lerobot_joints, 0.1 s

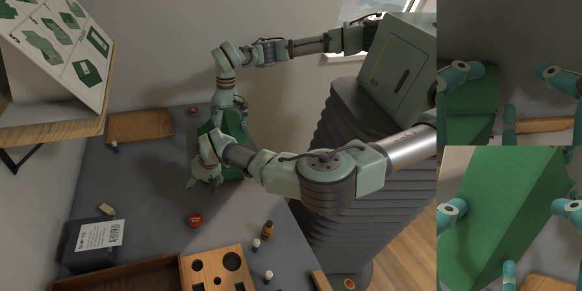R joints 69 21 -63 88 118 -126 98, 536 -74 173, -2 14 -99, 99 11 -1, 104, tips 0 -60 146, 52 30 147, -52 30 147. L joints 77 22 -100 71 103 -59 -69, 622 63 59, 19 -32 -93, 70 71 -10, 64, tips 0 40 146, 35 -20 147, -35 -20 146. Torso joints 446. Base. Camera 589 594 696, -3 -74 -67, -100 3 2
{"right_j1.pos": 68.7, "right_j2.pos": 20.8, "right_j3.pos": -62.5, "right_j4.pos": 87.7, "right_j5.pos": 118.2, "right_j6.pos": -126.3, "right_j7.pos": 98.4, "right_grip.pos": 73, "right_thumb_x.pos": 0.0, "right_thumb_y.pos": -60.2, "right_thumb_z.pos": 146.5, "right_index_x.pos": 51.7, "right_index_y.pos": 29.8, "right_index_z.pos": 146.8, "right_middle_x.pos": -52.5, "right_middle_y.pos": 30.4, "right_middle_z.pos": 146.6, "left_j1.pos": 77.3, "left_j2.pos": 21.8, "left_j3.pos": -99.9, "left_j4.pos": 70.7, "left_j5.pos": 102.7, "left_j6.pos": -59.2, "left_j7.pos": -68.5, "left_grip.pos": 45, "left_thumb_x.pos": 0.0, "left_thumb_y.pos": 39.9, "left_thumb_z.pos": 146.2, "left_index_x.pos": 34.9, "left_index_y.pos": -20.0, "left_index_z.pos": 146.6, "left_middle_x.pos": -34.5, "left_middle_y.pos": -19.6, "left_middle_z.pos": 146.3, "t1.pos": 446.0, "forward.pos": 0.0, "left.pos": 0.0, "turn_left.pos": 0.0}

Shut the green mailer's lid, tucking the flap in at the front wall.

{"right_j1.pos": 67.7, "right_j2.pos": 18.5, "right_j3.pos": -64.6, "right_j4.pos": 84.7, "right_j5.pos": 114.2, "right_j6.pos": -126.8, "right_j7.pos": 97.8, "right_grip.pos": 73, "right_thumb_x.pos": 0.0, "right_thumb_y.pos": -58.5, "right_thumb_z.pos": 146.6, "right_index_x.pos": 51.5, "right_index_y.pos": 30.3, "right_index_z.pos": 146.7, "right_middle_x.pos": -52.7, "right_middle_y.pos": 30.8, "right_middle_z.pos": 146.1, "left_j1.pos": 76.8, "left_j2.pos": 22.4, "left_j3.pos": -100.7, "left_j4.pos": 73.5, "left_j5.pos": 99.7, "left_j6.pos": -57.7, "left_j7.pos": -65.5, "left_grip.pos": 45, "left_thumb_x.pos": 0.0, "left_thumb_y.pos": 40.0, "left_thumb_z.pos": 146.2, "left_index_x.pos": 34.7, "left_index_y.pos": -20.0, "left_index_z.pos": 146.7, "left_middle_x.pos": -34.1, "left_middle_y.pos": -19.4, "left_middle_z.pos": 146.0, "t1.pos": 446.0, "forward.pos": 0.0, "left.pos": 0.0, "turn_left.pos": 0.0}
